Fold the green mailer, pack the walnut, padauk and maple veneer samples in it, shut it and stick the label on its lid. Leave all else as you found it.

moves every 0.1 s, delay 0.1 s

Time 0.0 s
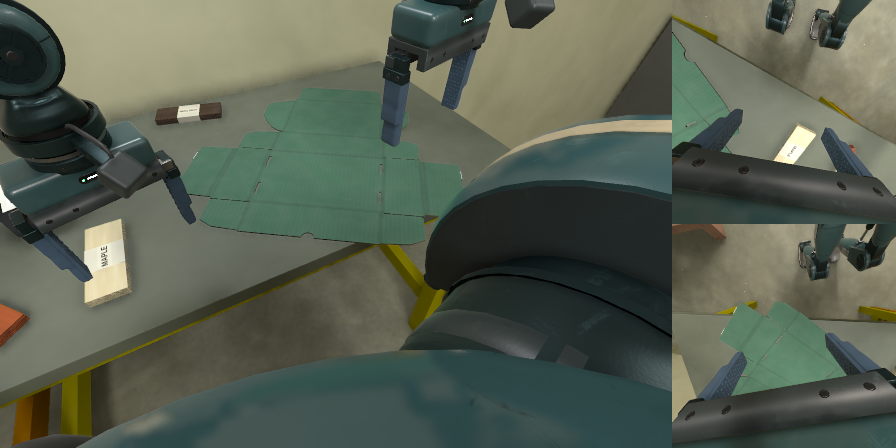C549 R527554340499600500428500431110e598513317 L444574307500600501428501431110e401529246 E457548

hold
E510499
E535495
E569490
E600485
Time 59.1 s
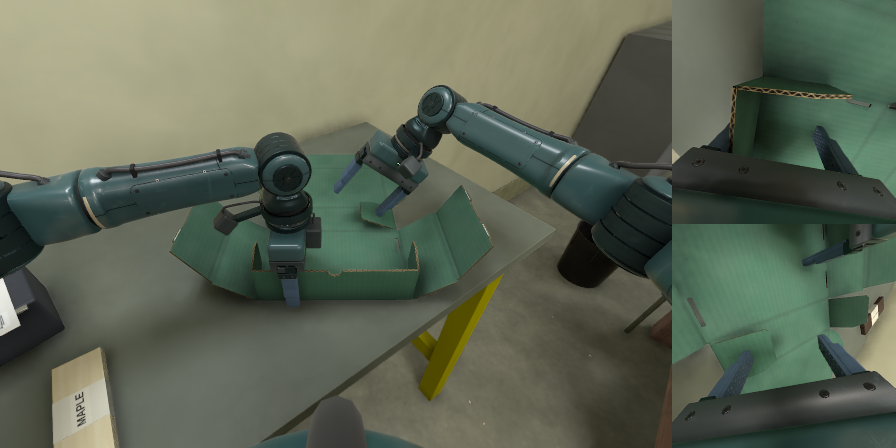C542 R512595372444583501417444493095e581552307 L485606334500600500498500600085e416552305 E500542

R510482502516475490500e500480503
R512483502519467486500e496477504
R516486503519464483500e495479503
R521490503517464482500e497482502
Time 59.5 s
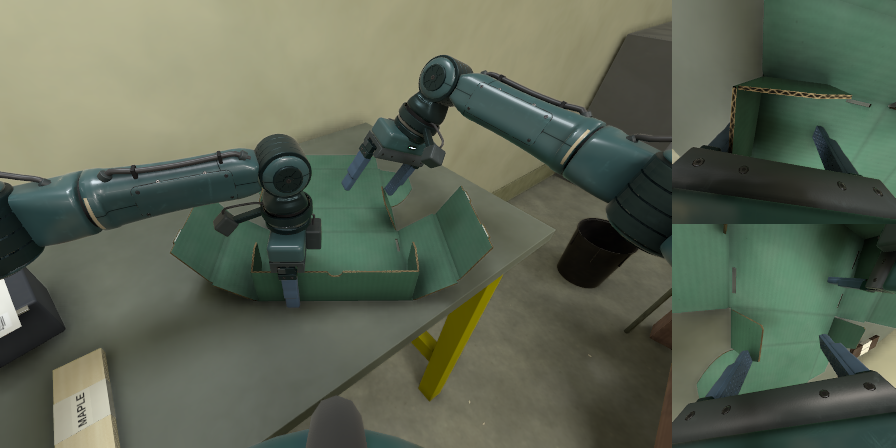C542 R517587372460591503423468445095e580544308 L485606334500600500498500600085e416552305 E500542

R524496503513464482500e497483502
R525502503510464482500
R525509503507464482500
R522515502505464483500
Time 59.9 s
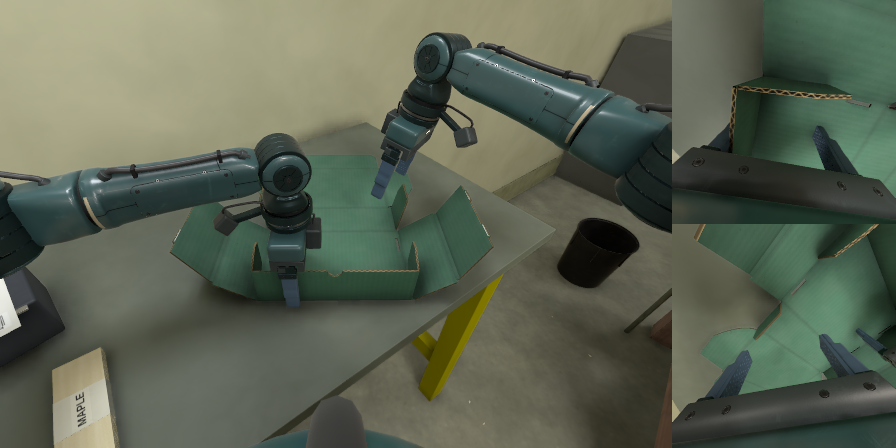C542 R528586372483599503459496409095e579539309 L485606334500600500498500600085e416552305 E500542

R516521501502465485500
R509524500501469488500
R503525500499481493500
R501524500497493497500
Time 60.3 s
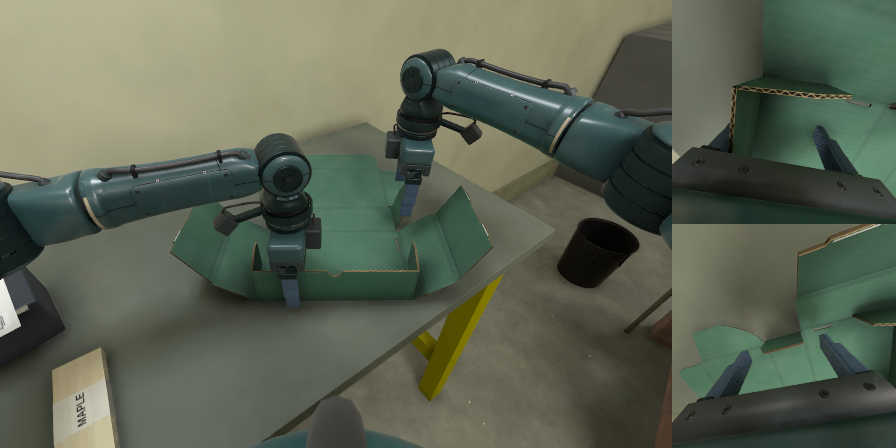C542 R532595371499600502500502400095e576541310 L485606334500600500498500600085e416552305 E500542

R500516501
hold
R500502502
hold
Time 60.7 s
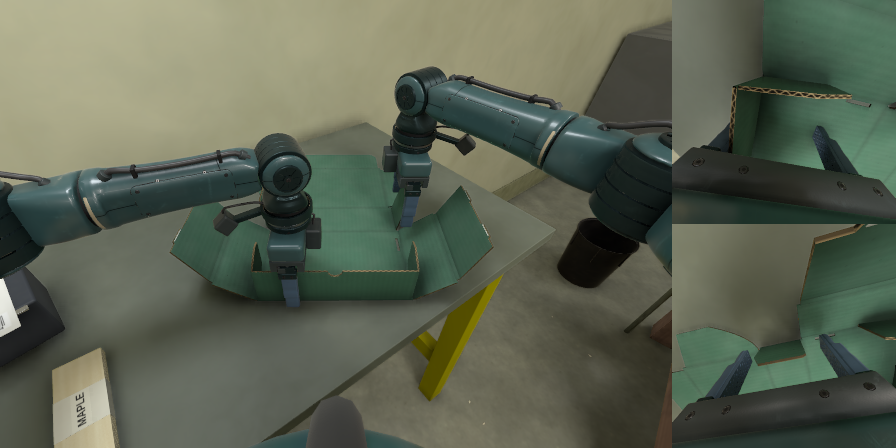C542 R532598371500600500501500400095e575543310 L485606334500600500498500600085e416552305 E500542

R500502502
R499502498
R499503495e508496498
R500502495e507496498
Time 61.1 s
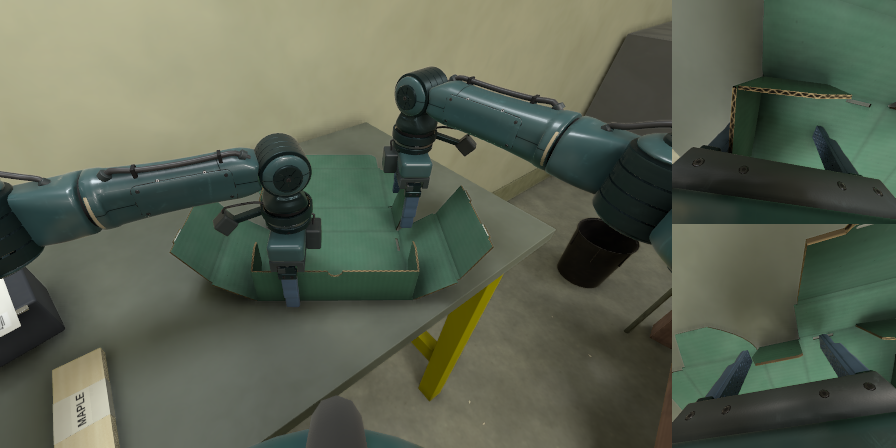C542 R532598369500600501501501400095e577542309 L485605334500600500498500600085e416552305 E500542

R501500498499499500500
R500498497
R500498496
R500495495498500500500
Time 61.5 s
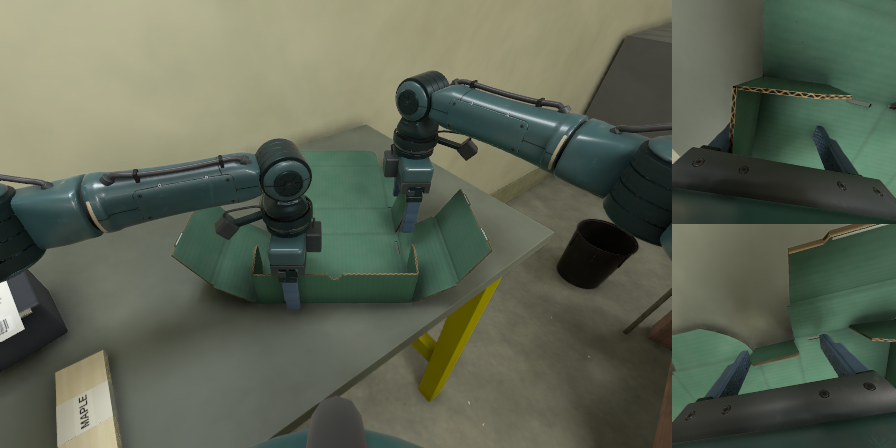C542 R532598368500600501502501400096e579543309 L485607334500600499498501600085e416553304 E500542

R500493493496500500500
R500492491494500500500
R499492489492500500500
R499492487491500500500
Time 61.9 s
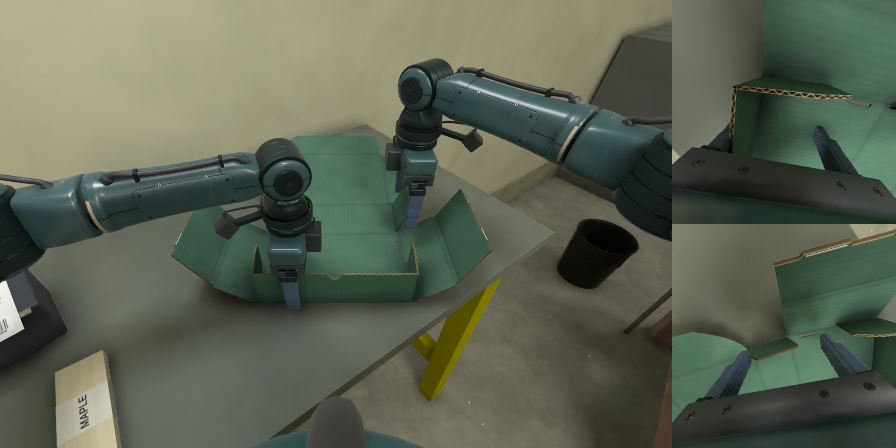C542 R532593365500600496502496400096e580541309 L485607334500600499498501600085e416553304 E500542

R499492486491500500494
R499494484491500500500
R499496484492499500493
R499499483494499500500
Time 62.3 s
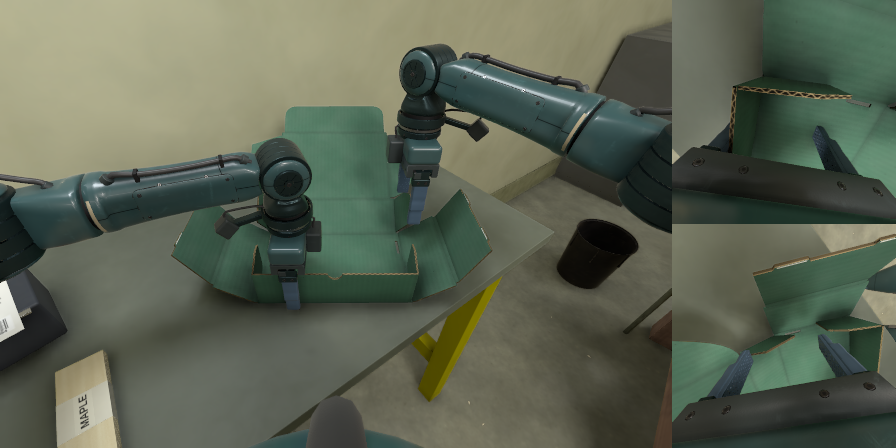C542 R532588359500599488502488401085e580539308 L485607334500600499498501600085e416553304 E500542

R499501483496500500494
R499504483
R499506483498500500495
R499511482502500500500e518502494
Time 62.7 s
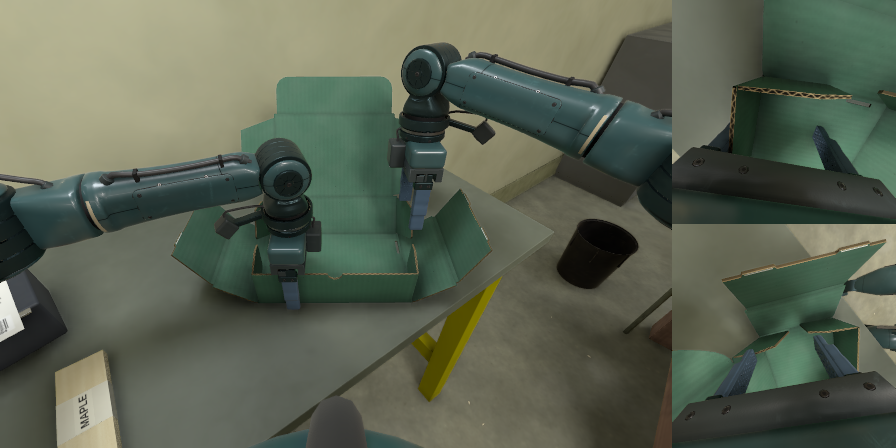C542 R532587352500599487502487401076e585540307 L485607334500600499498501600085e416553304 E500542

R499514482507500500500
R500517484508500500500
R500518488506500500500
R500517494503500500500
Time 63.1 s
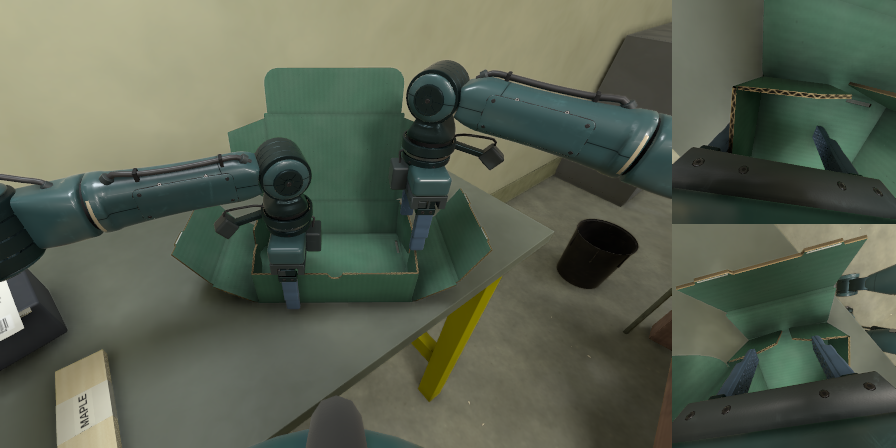C542 R531591345500600500502500400075e594540303 L485607334501600500498500600085e416553305 E500542

R500516500500500500495
R500516501
R501515502498500500494
R501516502
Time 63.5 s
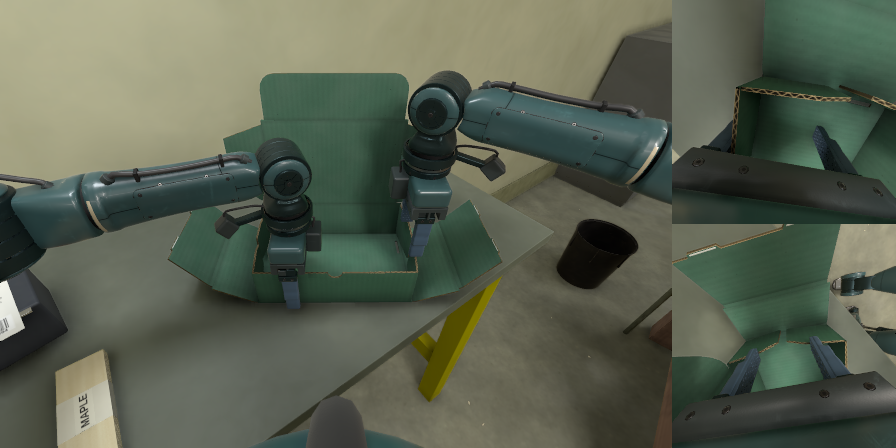C542 R531592344500600501502501400065e594541303 L485607334501600499498501600085e416553305 E500542

R501516503
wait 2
L499511496493501501511
L499501495
L499480496493501500500
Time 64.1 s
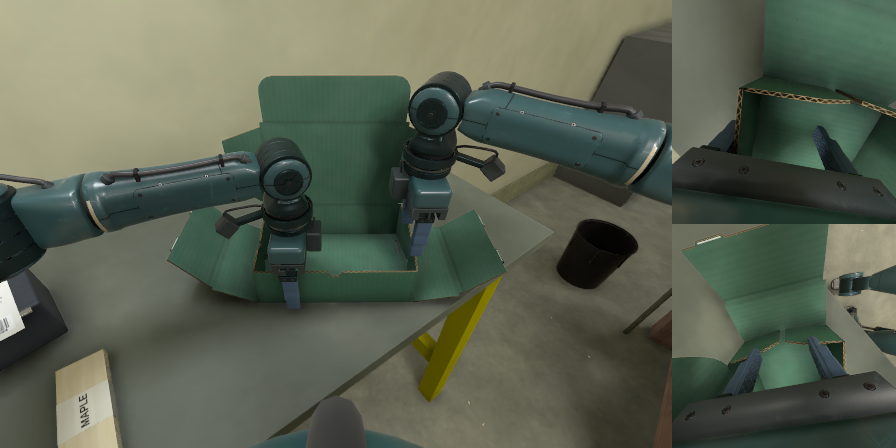C542 R531592344499600500502500400065e595541303 L485607334500600499498501600087e416552305 E500542

L499458497495501500504
L497448502
L493455503498500500481
L482470505
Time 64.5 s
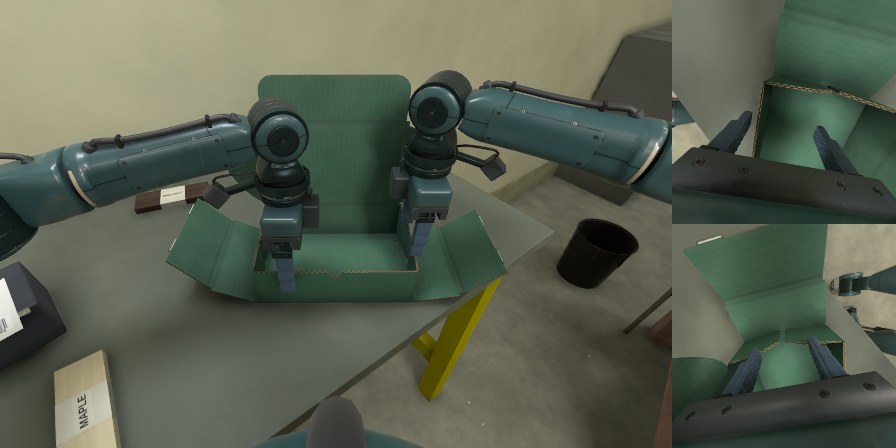C542 R531592344499600500502500400065e594541303 L484590332500600494500506600086e415544305 E500542

L472482506498499500479e480487492
L468489507497496498500
L469489508495491496500
L471488509492484492500
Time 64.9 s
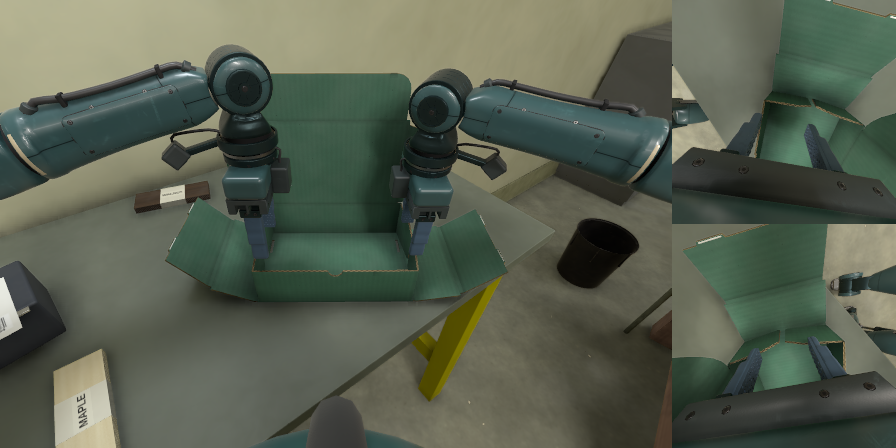C542 R531591344500600500502500400065e595541303 L472581334503600491495509599060e406540301 E500542

L473487509488478489500
L473486510487475488500
L473486511487474487500
L473487511487474487500
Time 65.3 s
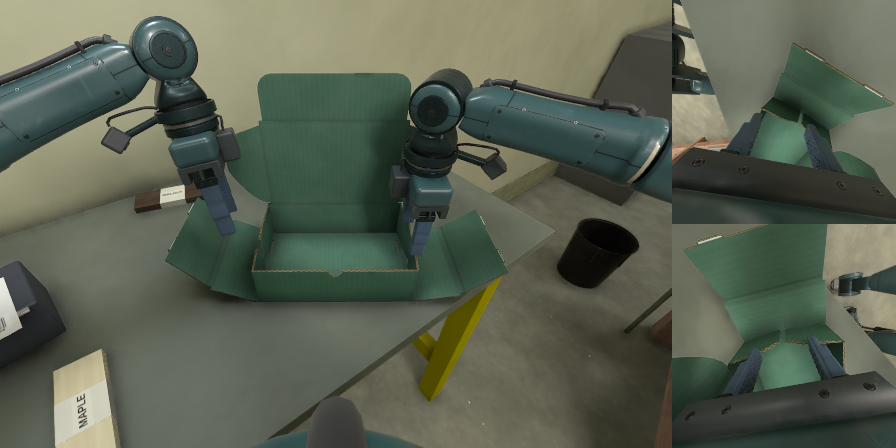C542 R531591344500600500502500400065e595541303 L460574337524595480467528590060e397542295 E500542

L472489512486474487500
L470492512486474487500
L469498511487474487500e481505482
L469505511487474487500e481506480
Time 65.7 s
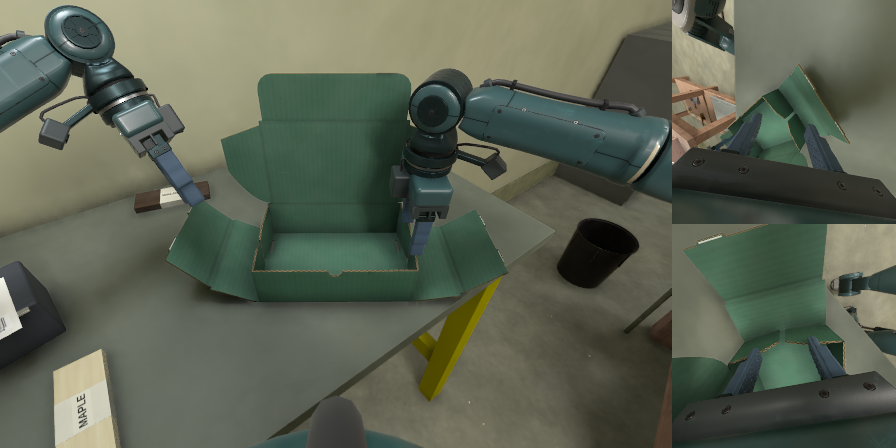C542 R531591344500600500502500400065e595541303 L447569341551583476445553565060e389544287 E500542

L470512510486474487500
L471517509486474487500
L472520509487474488500
L474523509487475488500
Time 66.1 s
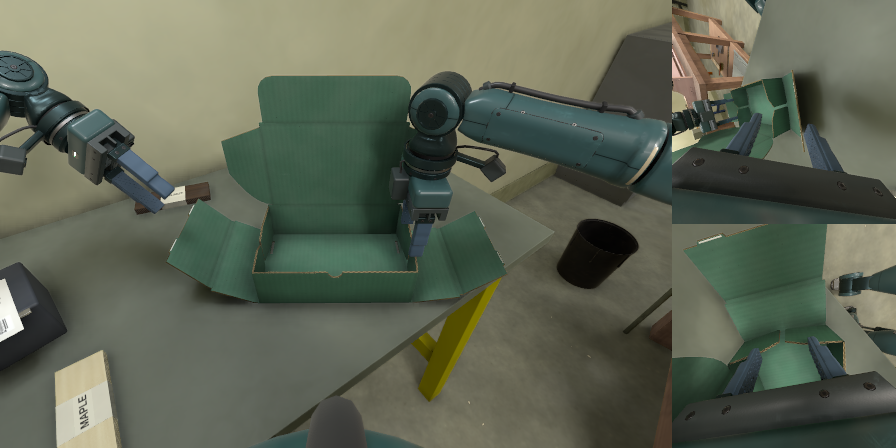C542 R531592344500600500502500400065e595541303 L434574345574566486439574529060e382550278 E500542

L477525508488477488500
L483530506492484492500
L493533503496492496500
L507532502
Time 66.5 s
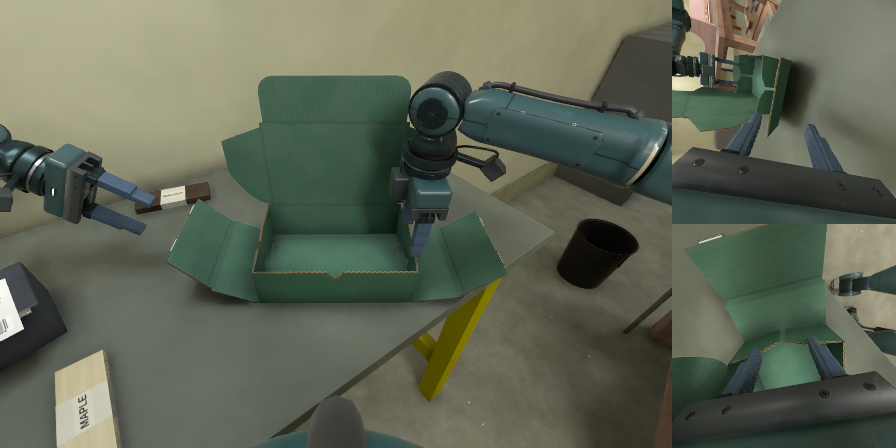C542 R531592344500600500502500400065e595541303 L426585347585553500447585501060e379556272 E500542

L518529502
L527522502e503505502
L531513502
L532500502
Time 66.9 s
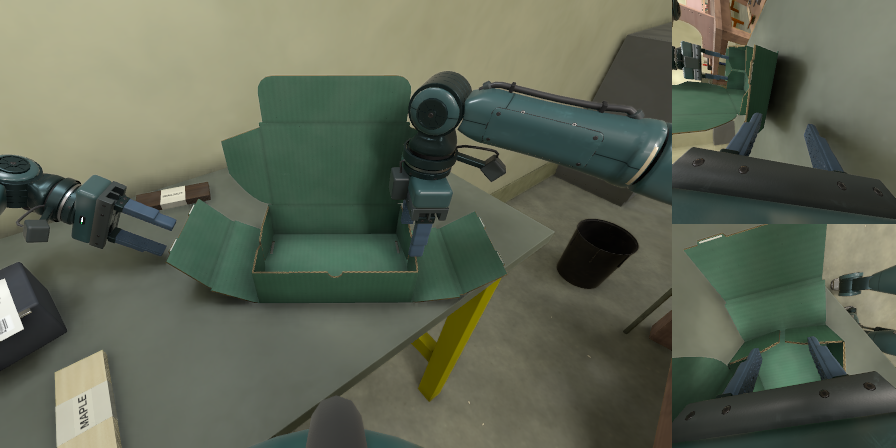C542 R531592344500600500502500400065e595541303 L434596347585553501447585500060e380559273 E500542

L528493502
L517493502
hold
hold
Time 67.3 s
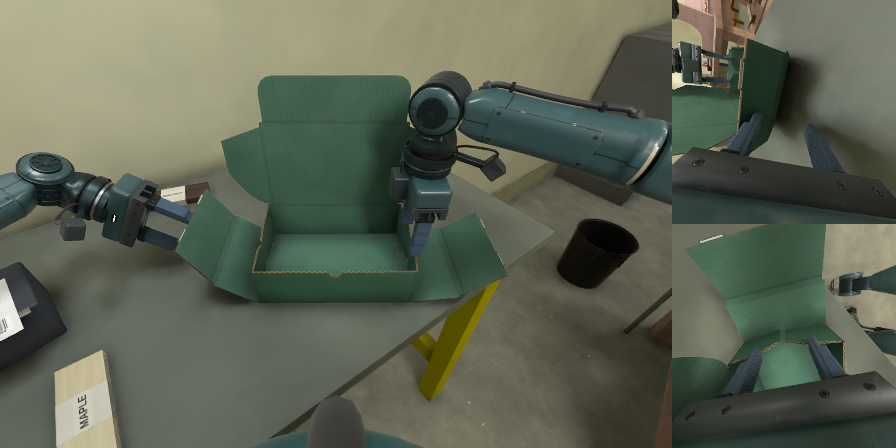C542 R531592344500600500502500400064e595541303 L443593347585553501447585500060e381559274 E500542

hold
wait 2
L500503502
hold
hold
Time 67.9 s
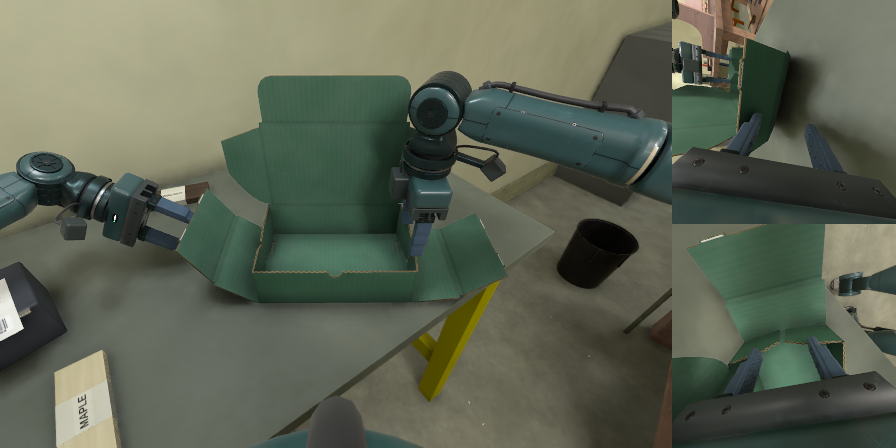C542 R531592344500600500502500400064e595541303 L443594347585553501447585500060e381559274 E500542

hold
L514499502
L529496502
L536495502
L535495502500500501500
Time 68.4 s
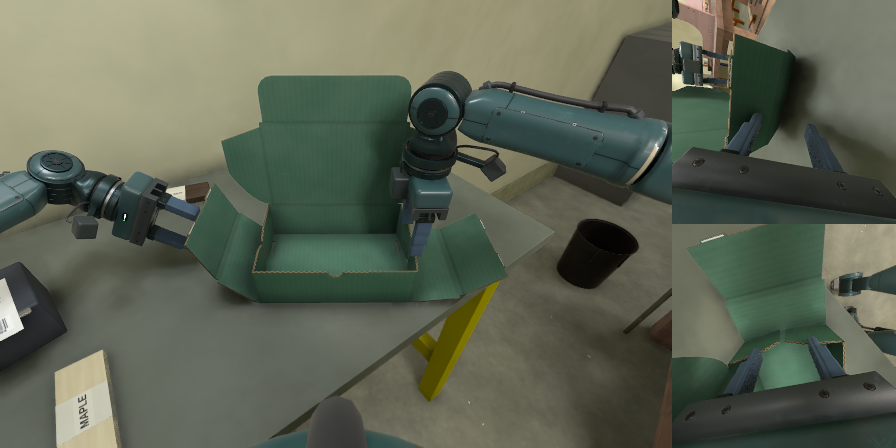C542 R531592344500600500502500400064e595541303 L451592347585553501447585500060e383559276 E500542

L533496502500500502500
L533497502500500503500e508495513
L533498502499500504500
L531498502500499506500
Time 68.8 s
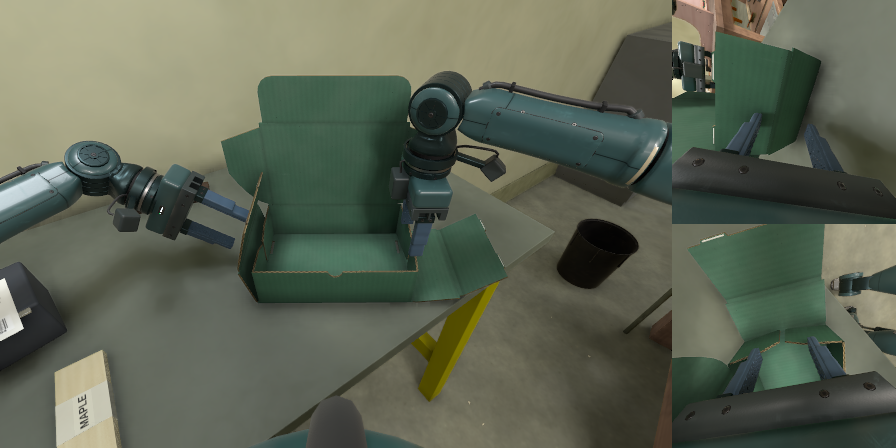C542 R531592344500600500502500400064e595541303 L465590347583555501445583500060e386558281 E500542

L523500502503496512500
R500515503 L515502502506493518500
L509504502508492522500
L506506502510491524500
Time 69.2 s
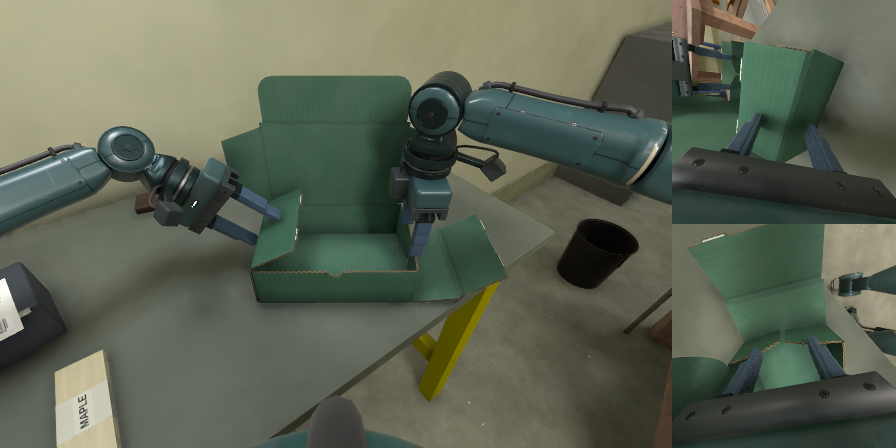C542 R531592344500600500502500400064e595541303 L474589347570571510429571500060e388552285 E500542

L504508502511492525500
L503508502512493525500
L502508502513494525500
L502508502513495524500
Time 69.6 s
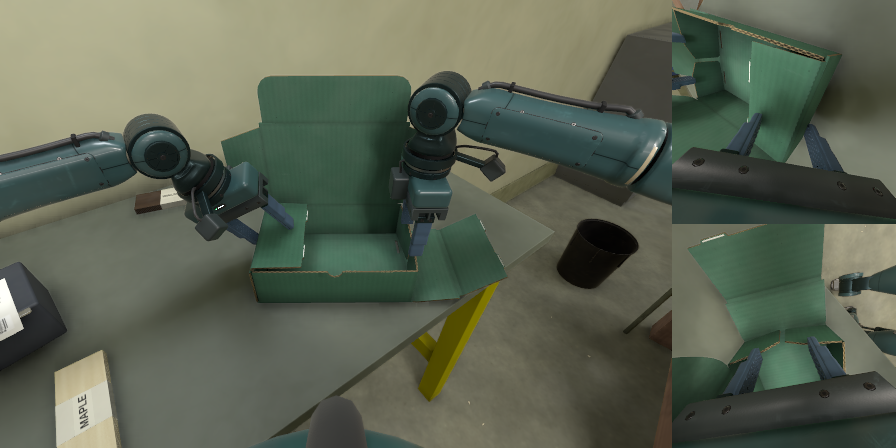C542 R531592344500600500502500400064e594541303 L476591347539587531409541500060e392544291 E500542

L501508503513496524500e524487520
L500508503514497524497e527487521
L500508503513498521500
L499509503510499517491
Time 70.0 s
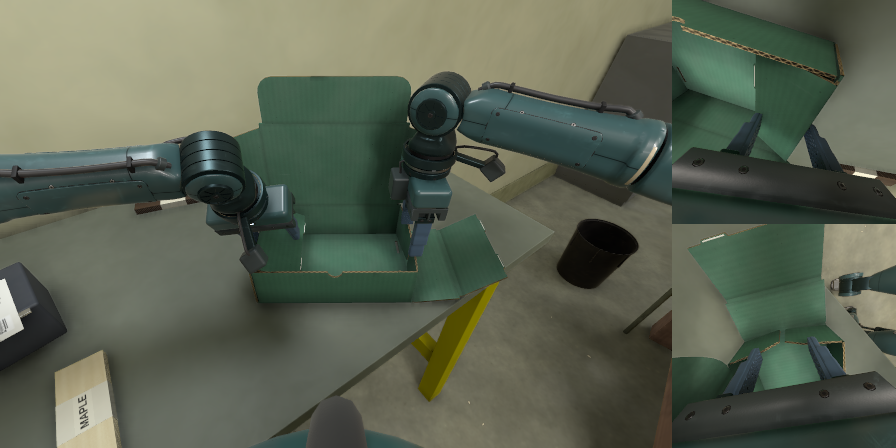C542 R531592344500600500502500400064e594541303 L476594347506586550400507499057e403539299 E500542

L497511502505500510500
L496512501501501504489
L495515501
L496516501499500499490
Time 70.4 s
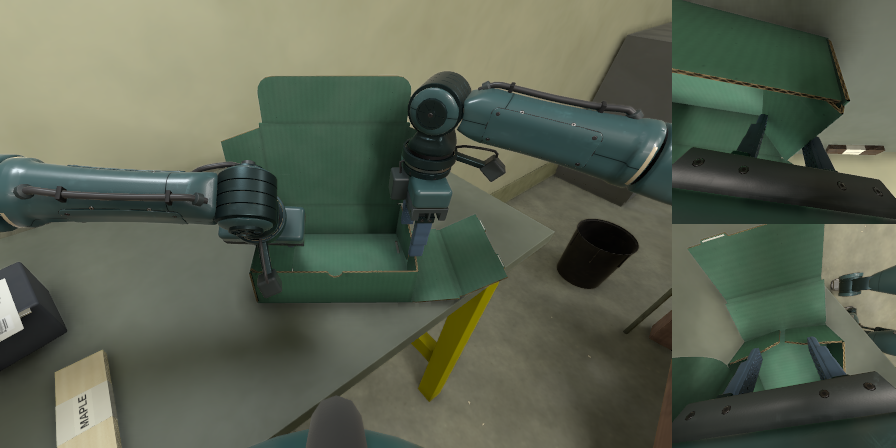C542 R531592344500600500502500400064e595541303 L474597348495582557400494499040e405540300 E500542

L495516501499500499490
L497515501499500500487
L496514501498500500500
L496514501498500499490
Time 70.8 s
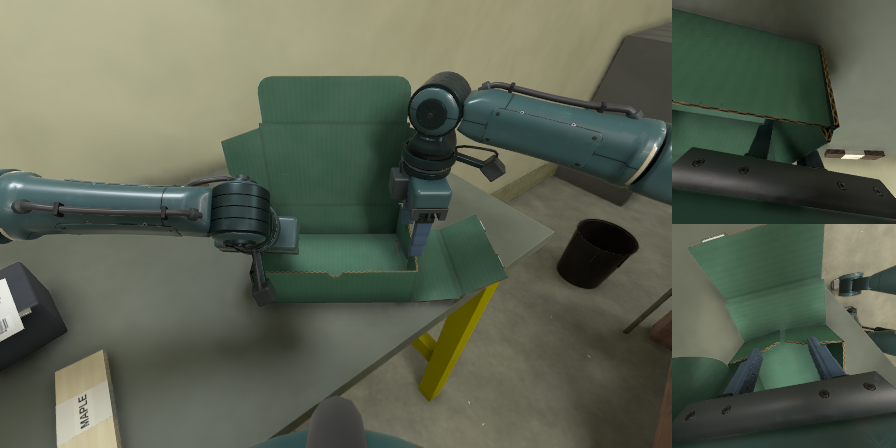C542 R531592344500600500502500400064e595541303 L472601348495582557400495499024e403543299 E500542

L496513501498500499490
L496512501498500499491
L497510502
L497509502498500500495
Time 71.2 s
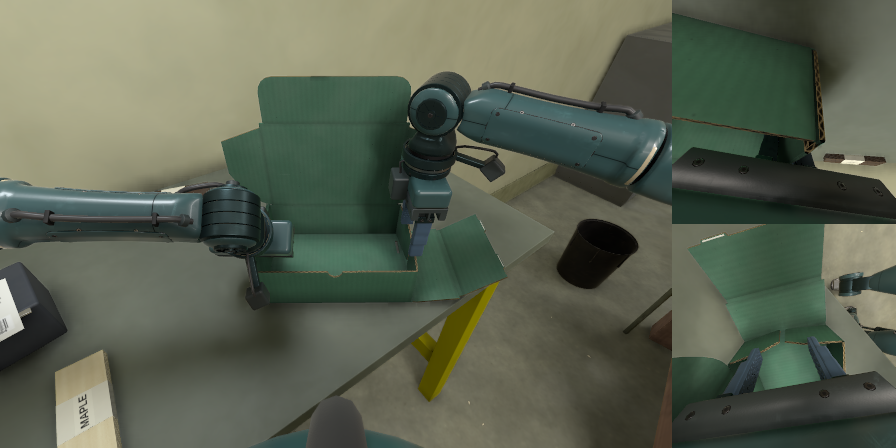C542 R531592344500600500502500400064e594541303 L471602348498582557400499499012e401544298 E500542

L497509502
hold
hold
hold
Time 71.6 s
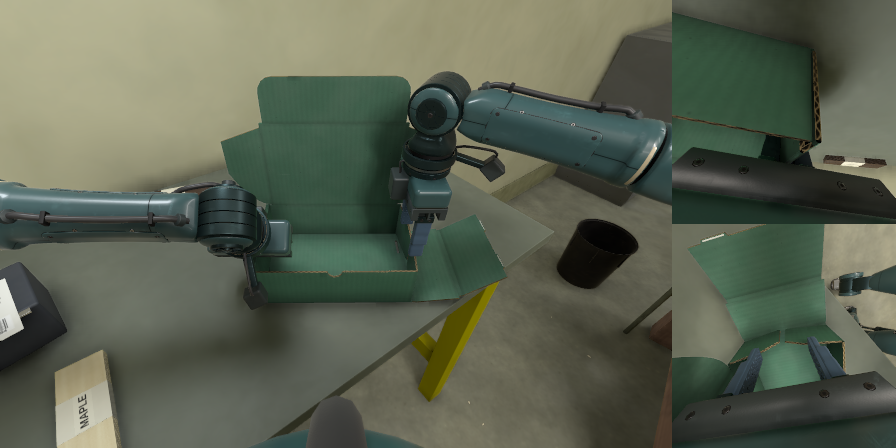C542 R531592344500600500502500400064e594541303 L471602348499582557400499499010e400544297 E500542

hold
hold
hold
L498511502499500502500
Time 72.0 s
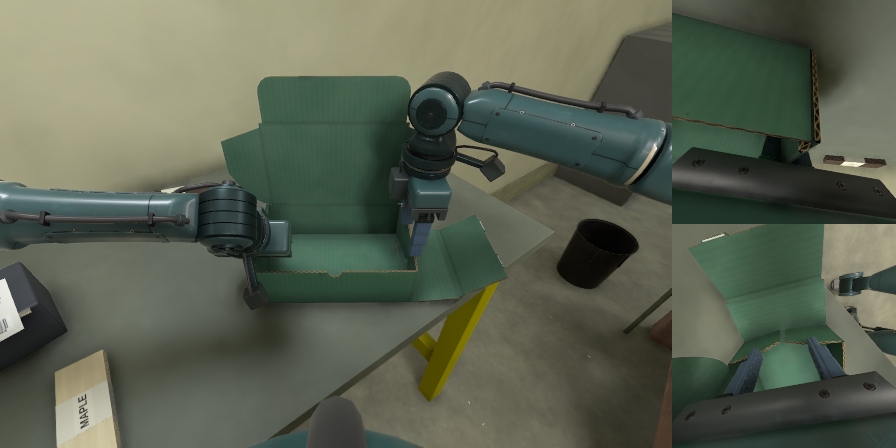C542 R531592344500600500502500400064e594541303 L471602348499582557400499499009e400544297 E500542

L498514502499500503500
L497517502
L497519502498499503500
L497522502498499504500
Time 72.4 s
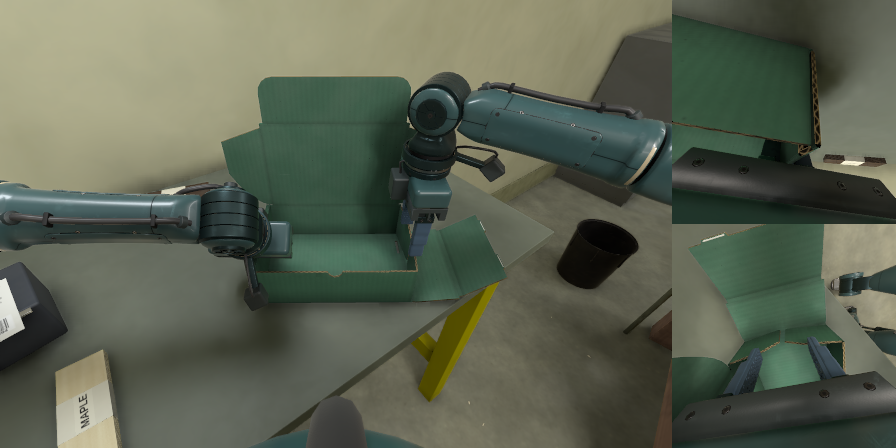C542 R531592344499600501502501400064e594541303 L471603348498582557400498499010e401544298 E500542

L497523502498500504500
L497523502
L497522502499499503504
L497522502e505504503
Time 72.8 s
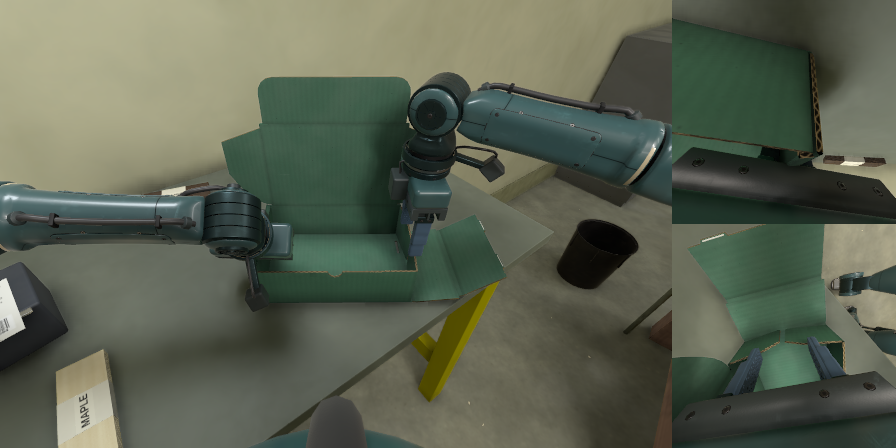C542 R531592345499600501502501400064e594541303 L471604348497583556400497500011e401545298 E500542

L497523502e505504503
L497522503e502509501
L497523503
hold
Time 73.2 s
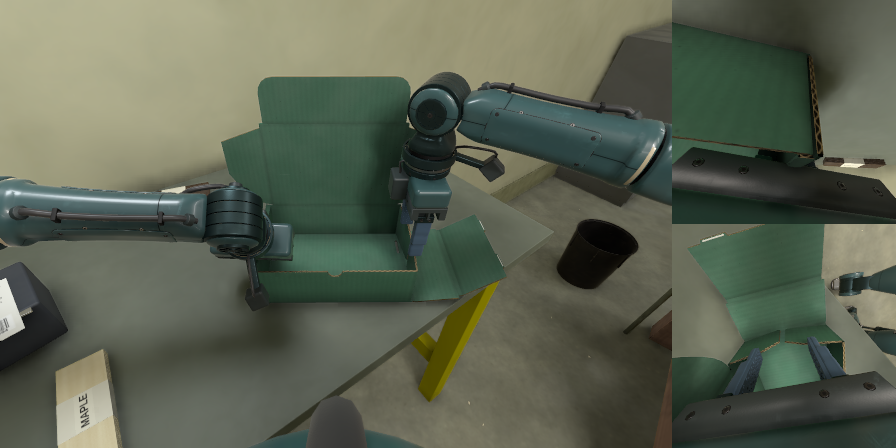C542 R531592345499600501502501400064e594541303 L470604348496584554400496500015e402543299 E500542

hold
hold
hold
L497521504503500502506
